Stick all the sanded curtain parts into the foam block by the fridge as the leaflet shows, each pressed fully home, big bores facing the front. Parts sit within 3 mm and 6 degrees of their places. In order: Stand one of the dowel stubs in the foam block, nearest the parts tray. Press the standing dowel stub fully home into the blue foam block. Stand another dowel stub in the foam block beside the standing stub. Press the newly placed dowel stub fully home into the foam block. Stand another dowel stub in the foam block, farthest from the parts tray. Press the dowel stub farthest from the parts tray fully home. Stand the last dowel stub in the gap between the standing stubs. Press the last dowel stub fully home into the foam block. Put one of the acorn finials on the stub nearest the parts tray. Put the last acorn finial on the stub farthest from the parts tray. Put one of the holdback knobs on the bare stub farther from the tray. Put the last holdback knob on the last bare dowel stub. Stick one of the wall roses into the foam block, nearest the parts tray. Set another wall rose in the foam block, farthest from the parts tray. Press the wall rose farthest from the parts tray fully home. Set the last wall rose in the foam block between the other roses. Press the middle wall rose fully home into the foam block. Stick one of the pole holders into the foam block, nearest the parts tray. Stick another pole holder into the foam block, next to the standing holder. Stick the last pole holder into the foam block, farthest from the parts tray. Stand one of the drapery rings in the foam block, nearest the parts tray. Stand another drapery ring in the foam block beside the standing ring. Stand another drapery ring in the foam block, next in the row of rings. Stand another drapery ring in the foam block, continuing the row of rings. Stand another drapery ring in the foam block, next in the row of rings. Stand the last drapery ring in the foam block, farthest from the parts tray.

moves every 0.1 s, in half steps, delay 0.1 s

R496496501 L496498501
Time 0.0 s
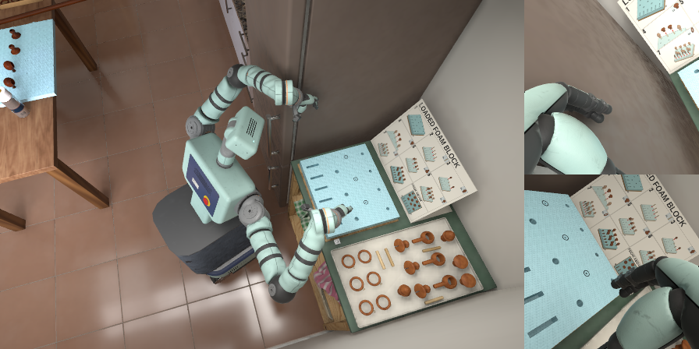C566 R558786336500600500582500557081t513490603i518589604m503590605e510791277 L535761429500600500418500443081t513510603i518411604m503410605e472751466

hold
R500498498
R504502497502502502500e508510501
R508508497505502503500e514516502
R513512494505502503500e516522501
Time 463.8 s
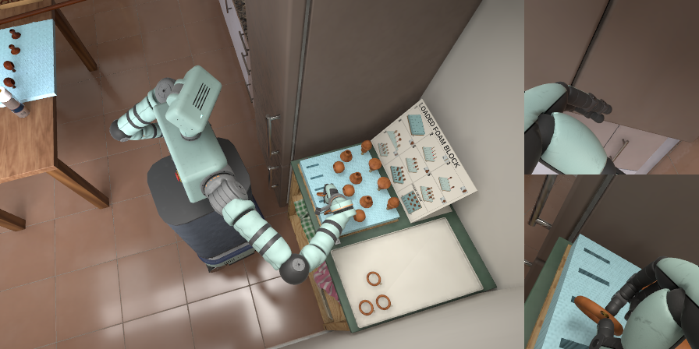C566 R556820370483598506504494600000t515529590i516546592m506537556e521761290 L409883488503594533408516464081t513510603i518411604m503410605e347792434

R511496510452470498500
R509498510451470496500
R509500510453472496500
R504506509464476495500
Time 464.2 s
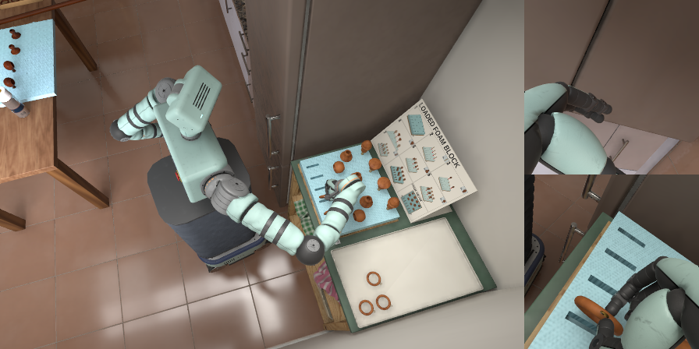C566 R559820370486593467482530594000t515529590i516546592m506537556e532759304 L409883488503594533408516464081t513510603i518411604m503410605e347792434

R502512508476482496500
R500510506489492497500
R497502503
hold
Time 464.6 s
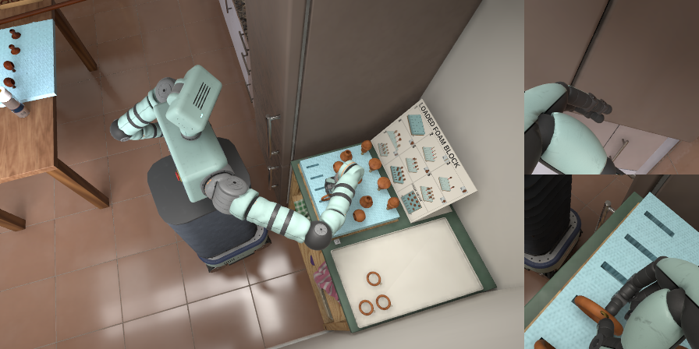C566 R561823370494585448472549583000t515529590i516546592m506537556e538758313 L409883488503594533408516464081t513510603i518411604m503410605e347792434

hold
hold
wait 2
R496498501
hold
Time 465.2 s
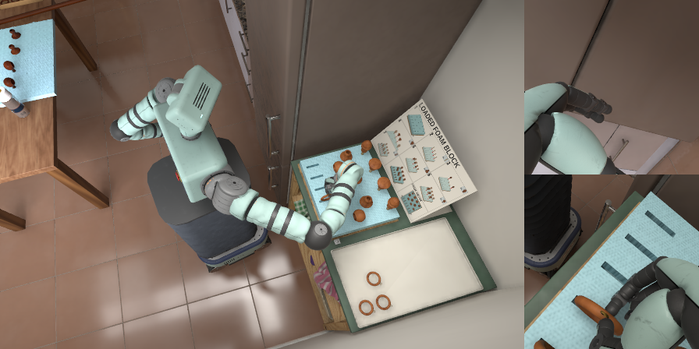C566 R561823370494585448472549583000t515529590i516546592m506537556e538758313 L409883488503594533408516464081t513510603i518411604m503410605e347792434

R498496501
hold
hold
R496500499505500488500
R494504500508500477500
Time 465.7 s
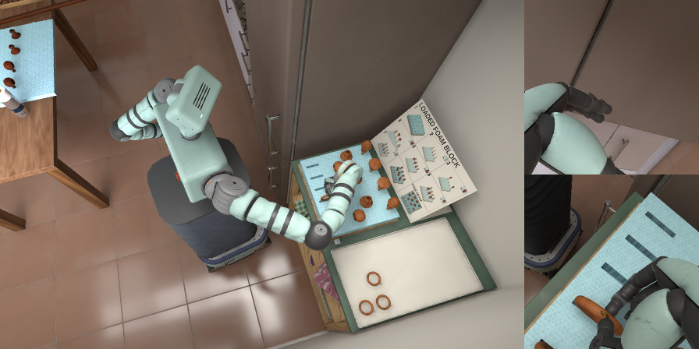C566 R560823370494585448472549583000t515529590i516546592m506537556e538758313 L409883488503594533408516464081t513510603i518411604m503410605e347792434

R493508498509500479500
R496510499507502486500
R496516501
R498518501
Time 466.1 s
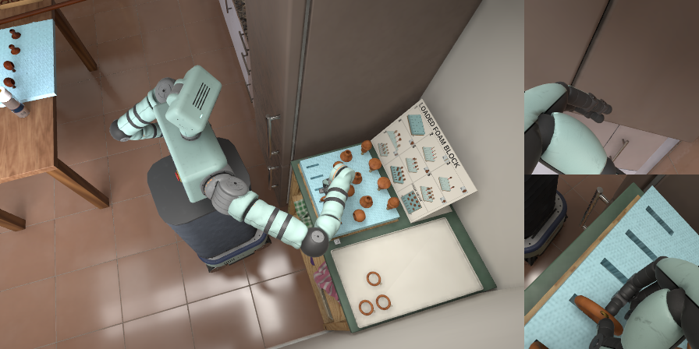C566 R560825370506588453480547586000t515529590i516546592m506537556e535759308 L409883488503594533408516464081t513510603i518411604m503410605e347792434

R498520501
R496518499
R496510499
hold
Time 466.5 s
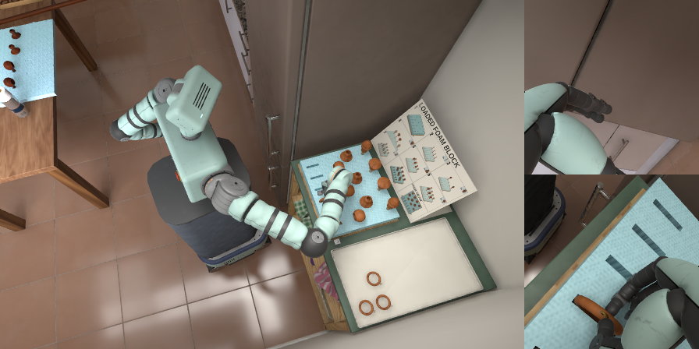C566 R559830370507588453480547586000t515529590i516546592m506537556e534761308 L409883488503594533408516464081t513510603i518411604m503410605e347792434

hold
Rt500502500
R500496500t500501500i500499500
Rt500499500i500501500
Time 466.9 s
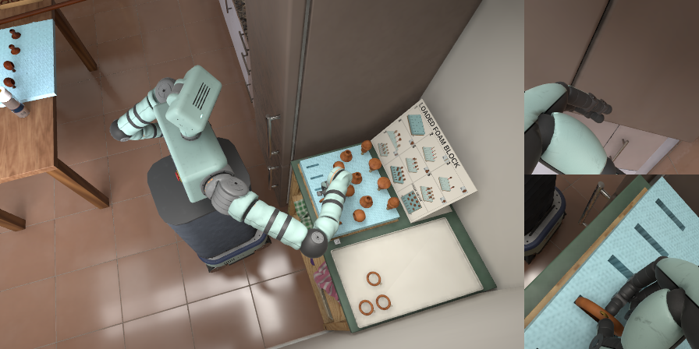C566 R559830370507588453480547586000t514528590i516546592m506537556e534762308 L409883488503594533408516464081t513510603i518411604m503410605e347792434

Rt500499500
Rt500498500i500502500
Rt500497500i500503500
Rt500494501i499507500m500500501
Rt500496500i499507500m500500504
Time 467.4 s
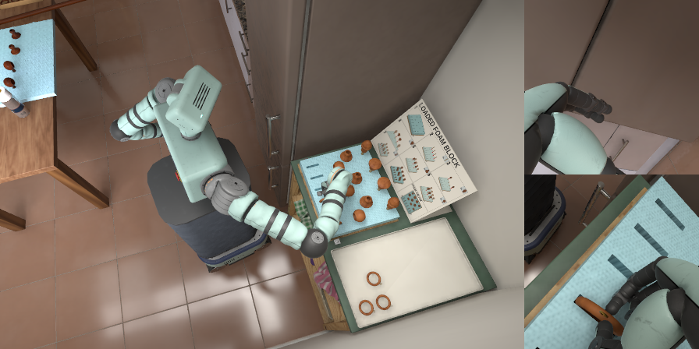C566 R559830370507588453480547586004t514526590i515549592m506537556e534761308 L409883488503594533408516464081t513510603i518411604m503410605e347792434

Rt500498500m500500505
Rm499500504
Rm499500503
hold
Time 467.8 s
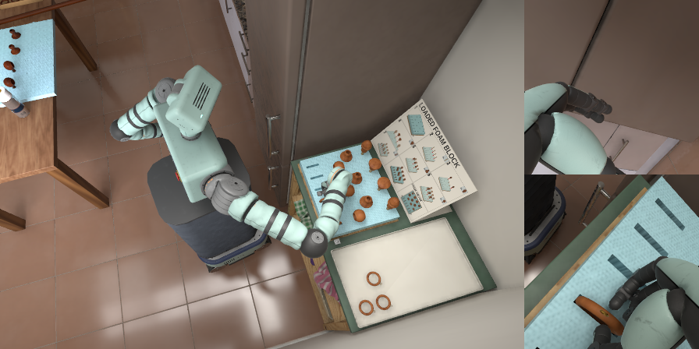C566 R559830370507588453480547586011t514523591i514556592m506536560e534761308 L409883488503594533408516464081t513510603i518411604m503410605e347792434

hold
R498494499504490493500
R497492497507482488500
R497494497504488491500
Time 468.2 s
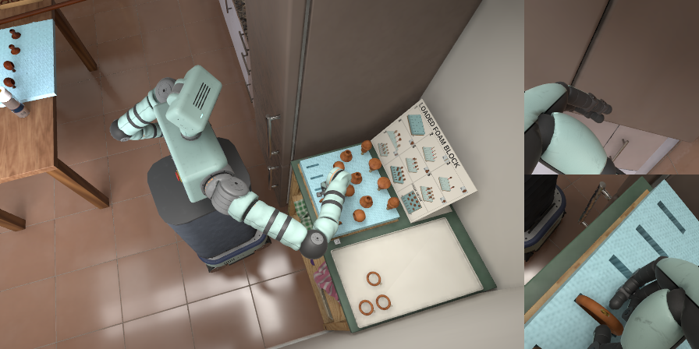C566 R559830370512589455477546586011t514523591i514556592m505536562e534761307 L409883488503594533408516464081t513510603i518411604m503410605e347792434

R498496499501496498500
hold
hold
R500498500t500503500i500497500
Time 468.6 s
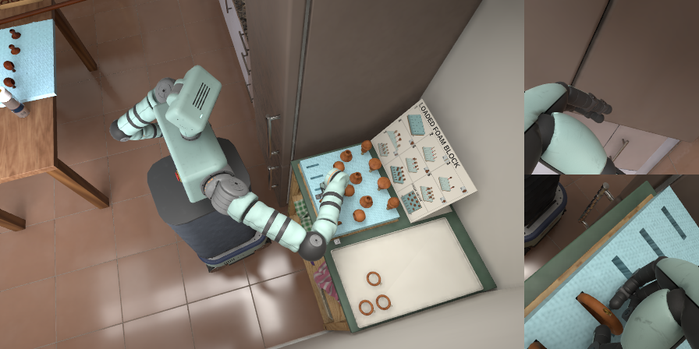C566 R559829369516589457475546585011t514523591i514556592m505536562e533760305 L409883488503594533408516464081t513510603i518411604m503410605e347792434

Rt500505500i500494500
hold
Ri501494500
Ri501494500
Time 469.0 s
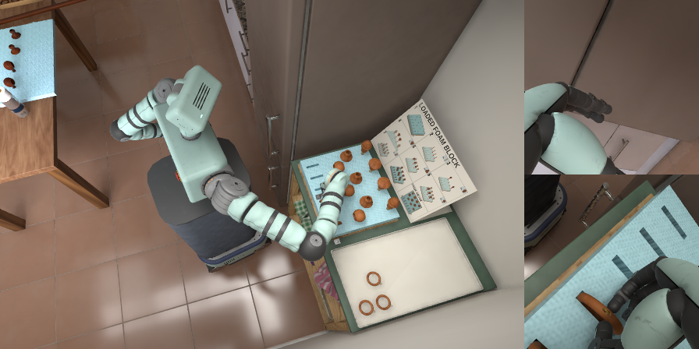C566 R559830369516589457475546585004t514527591i515551592m505536562e533761305 L409883488503594533408516464081t513510603i518411604m503410605e347792434

Rt500501500i501494500
Rt500502500i500499499
Rt500503500
Rt500504500
Rt500500499i500499499
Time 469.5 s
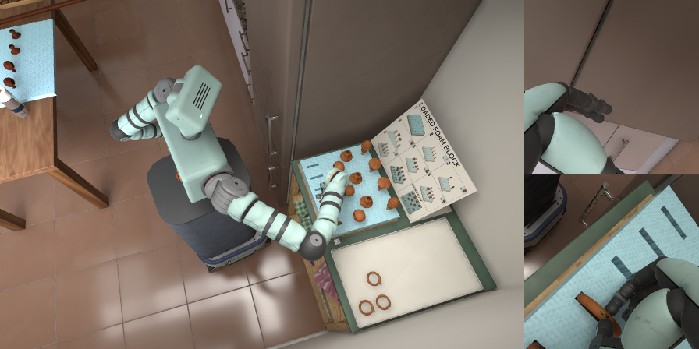C566 R559830370516589457475546585001t514529591i515548592m505536562e533761305 L409883488503594533408516464081t513510603i518411604m503410605e347792434

Rt501501498i501496498
Rt501502498i501495498m500500498
Rm500500497
hold
Rt500502499m500500497
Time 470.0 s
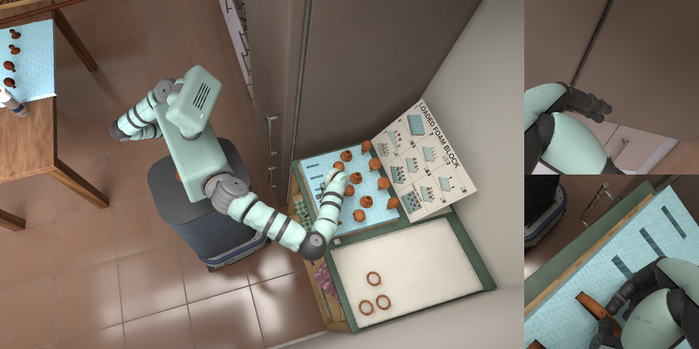C566 R559830370516589457475546585000t515530590i516547592m505536560e533761305 L409883488503594533408516464081t513510603i518411604m503410605e347792434

hold
Rm500500498
hold
R502496499497500511500
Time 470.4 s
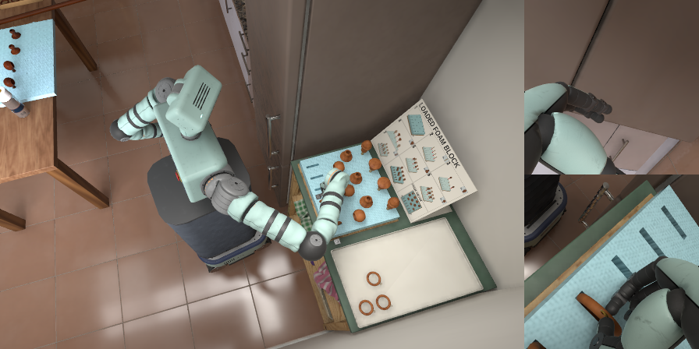C566 R559830370516589457475546585000t515530590i516547592m505536557e533761305 L409883488503594533408516464081t513510603i518411604m503410605e347792434

R504494501494502522500m500501499
R506494500494502524500
R506496500494502524500
R504500501494500518500
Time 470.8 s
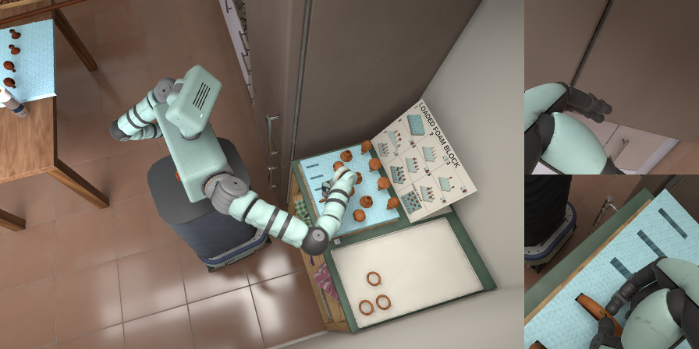C566 R560829370501588453469545584000t515530590i516547592m505537556e535761309 L409883488503594533408516464081t513510603i518411604m503410605e347792434

R502504499496500509500
R499504498i500497499
hold
R499500498500500500500i500498499
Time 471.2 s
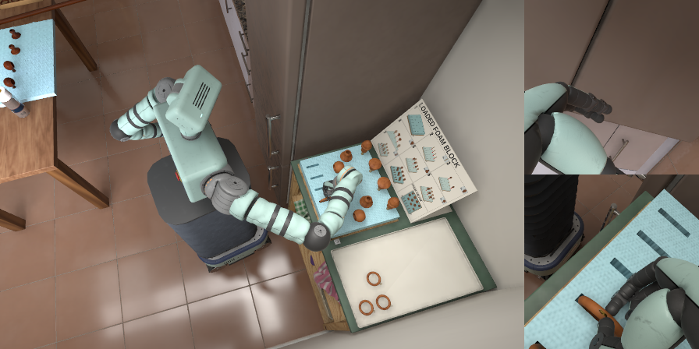C566 R560830370495587451466544583000t515529590i516547591m505537556e537762313 L409883488503594533408516464081t513510603i518411604m503410605e347792434

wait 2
Rt500501500i500499500
R499498498t500499500i500501500
Rt500498500
Rt500497500i500502500
Rt500497500i500503500
Rt500494500i499508500m500500501
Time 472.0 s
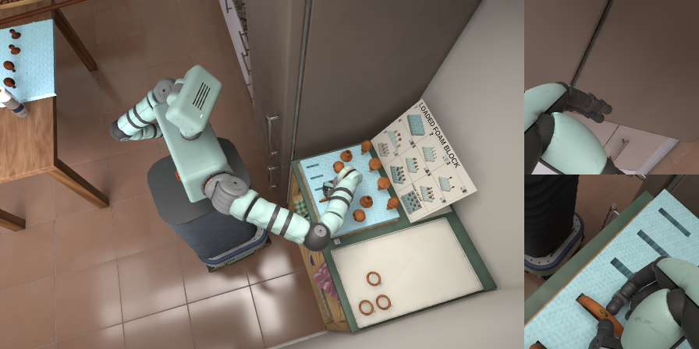C566 R560830370495587451466544583003t515528590i516548591m505537556e537762313 L409883488503594533408516464081t513510603i518411604m503410605e347792434

Rt500497500m500499503
Rm500499504
Rm500500504
Rt500499501i500500501m500500503
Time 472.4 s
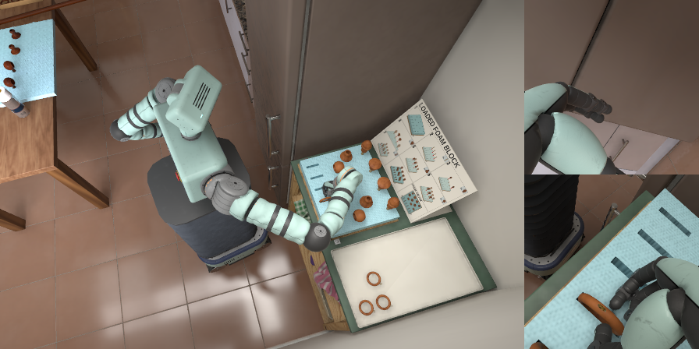C566 R560830370495587451466544583010t515524590i515555591m505536559e537762313 L409883488503594533408516464081t513510603i518411604m503410605e347792434

Rm500500502
hold
Rm500500501
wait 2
R498496499506500492500
R497494497511500487500
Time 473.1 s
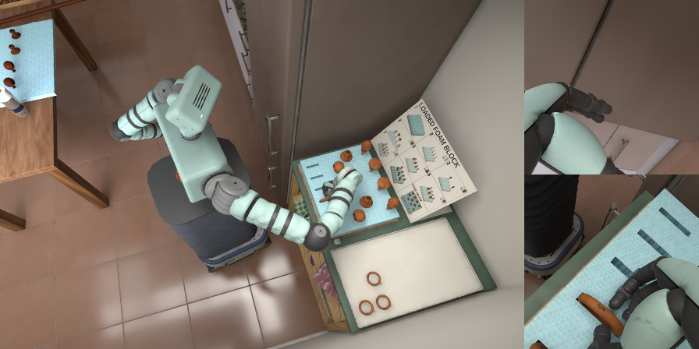C566 R560830370495587451466544583011t514523591i515556592m505536562e537762313 L409883488503594533408516464081t513510603i518411604m503410605e347792434

R495494497508502490500
hold
R500498500500500500500
hold
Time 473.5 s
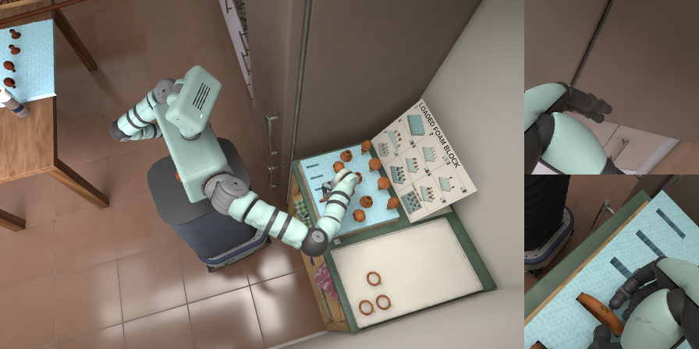C566 R560830369501590456470542586011t514523591i515556592m505536562e535762309 L409883488503594533408516464081t513510603i518411604m503410605e347792434

hold
Rt500503500i500497500
Rt500505500i500495500
Ri500495500
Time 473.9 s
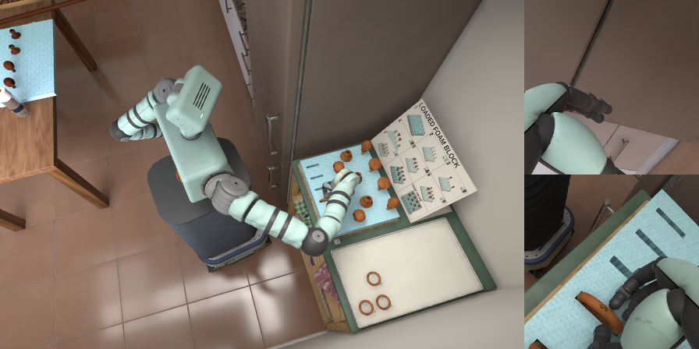C566 R560830369501590456470542585010t515523591i515555592m505536562e535762309 L409883488503594533408516464081t513510603i518411604m503410605e347792434

Ri501494500
Rt500502500i501494500
Ri500499500
Rt500502500i500500499
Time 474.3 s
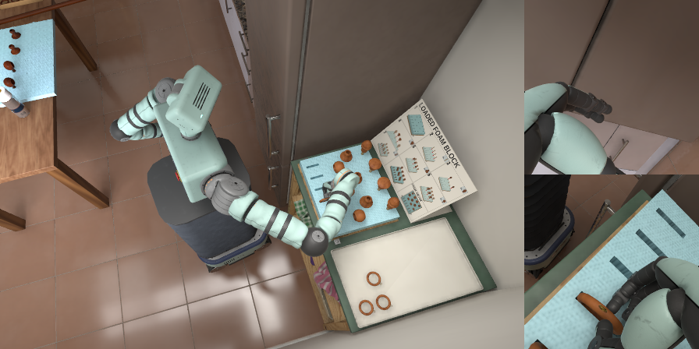C566 R560830369501590456470542585003t515528591i515549593m505536562e535762309 L409883488503594533408516464081t513510603i518411604m503410605e347792434

Rt500503500
Rt500504499i500500499
Rt500504500
Rt500500499i500499499
Rt500501498i500496498m500500499
Ri501496498m500500497
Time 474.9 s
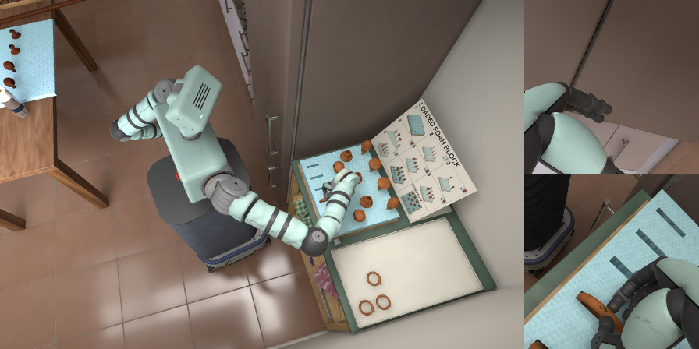C566 R560830369501590456470542585000t515531591i515550592m505536562e535762309 L409883488503594533408516464081t513510603i518411604m503410605e347792434

hold
Rm500500497
Rm500500497
hold
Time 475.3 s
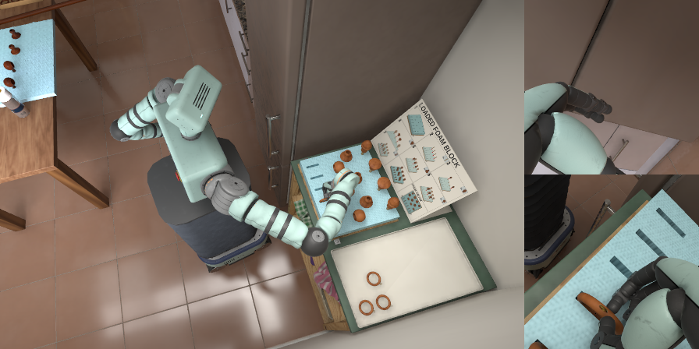C566 R560830369501590456470542585000t515531590i516549591m505537559e535762309 L409883488503594533408516464081t513510603i518411604m503410605e347792434

R498496501m500500498
R501494502496500507500
R501492504491500513500
R501498504492500508500
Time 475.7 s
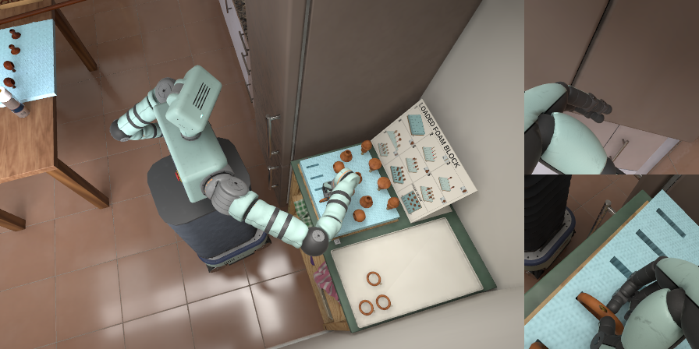C566 R560829369499589455469543585000t515531590i516549591m505537556e536762310 L409883488503594533408516464081t513510603i518411604m503410605e347792434

R500504500495500503500
R498504501t501502500
hold
hold
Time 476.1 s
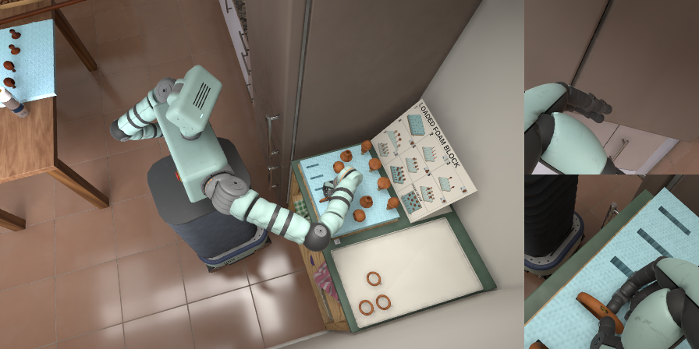C566 R561830370495587451467545583000t515530590i516549591m505537556e537762313 L409883488503594533408516464081t513510603i518411604m503410605e347792434

Ri500499500
Rt500501500
Rt500499500i500501500
R498496499t500498500
Rt500498500i500502500
Rt500497500i500503500
Rt500495500i500505500m500500501
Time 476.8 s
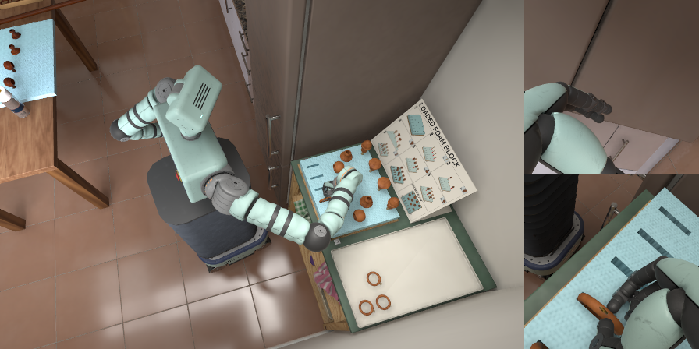C566 R560830369495587451467545583002t515528590i516550591m505537556e537762313 L409883488503594533408516464081t513510603i518411604m503410605e347792434

Ri499504500m500500503
Ri499503500m500500504
Rm500500504
Rm500500503
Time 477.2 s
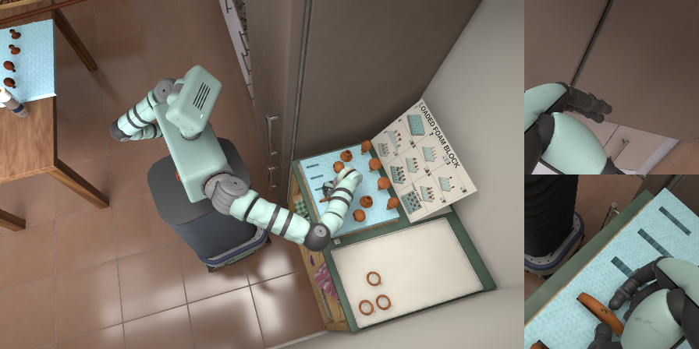C566 R560830369495587451467545583009t514524590i515555591m505536559e537762313 L409883488503594533408516464081t513510603i518411604m503410605e347792434

hold
hold
R498496501506500492500t500499500m500500501
R496496499511500487500
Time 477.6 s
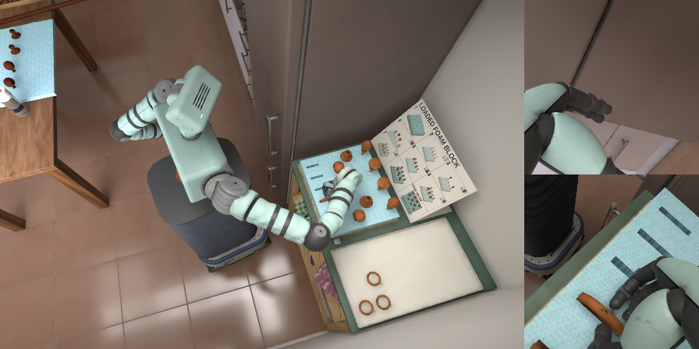C566 R560830370496587452467544583010t515524590i515555591m505536562e537762313 L409883488503594533408516464081t513510603i518411604m503410605e347792434

R493494496512500484500
R495494497510500485500
R498496499506500490500
hold
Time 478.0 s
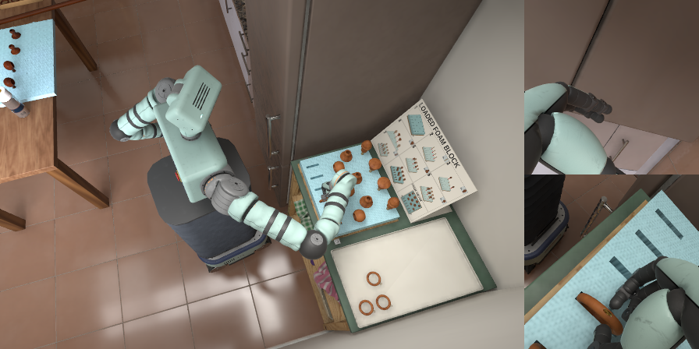C566 R560830369506591459472541587010t514523590i515555591m505536562e534762307 L409883488503594533408516464081t513510603i518411604m503410605e347792434

hold
hold
hold
Rt500505500i500496500
hold
